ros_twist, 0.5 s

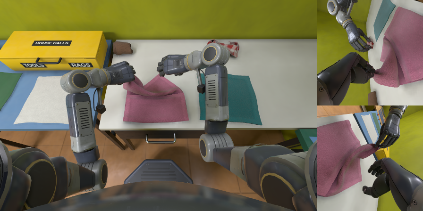R 528 -51 892, 47 7 -88, -2 100 7, 45, tips 15 17 124, 21 76 125, 4 77 125, -13 77 122, -27 79 109. L 498 126 904, 63 -3 -78, -17 97 -18, 0, tips 14 -45 123, 23 -53 127, 4 -44 123, -13 -47 122, -28 -49 109. Base. Head 0 62. Camera 97 0 1400, 47 0 -88, 0 -100 0

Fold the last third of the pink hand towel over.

right_twist: {linear: {x: 0.039, y: 0.035, z: -0.040}, angular: {x: -0.15, y: 0.34, z: 0.32}}
right_gripper: {position: 0.044}
right_thumb: {thumb_x: 0.000, thumb_y: 0.000, thumb_z: 0.000}
right_index: {index_x: 0.000, index_y: 0.000, index_z: 0.000}
right_middle: {middle_x: 0.000, middle_y: 0.000, middle_z: 0.000}
right_ring: {ring_x: 0.000, ring_y: 0.000, ring_z: 0.000}
right_little: {little_x: 0.000, little_y: 0.000, little_z: 0.000}
left_twist: {linear: {x: 0.014, y: 0.012, z: -0.026}, angular: {x: 0.00, y: 0.08, z: 0.00}}
left_gripper: {position: 0.000}
left_thumb: {thumb_x: 0.000, thumb_y: 0.000, thumb_z: 0.000}
left_index: {index_x: 0.000, index_y: 0.000, index_z: 0.000}
left_middle: {middle_x: 0.000, middle_y: 0.000, middle_z: 0.000}
left_ring: {ring_x: 0.000, ring_y: 0.000, ring_z: 0.000}
left_little: {little_x: 0.000, little_y: 0.000, little_z: 0.000}
cmd_vel: {linear: {x: 0.000, y: 0.000}, angular: {z: 0.000}}
head: {pan: 0.00, tilt: 0.00}
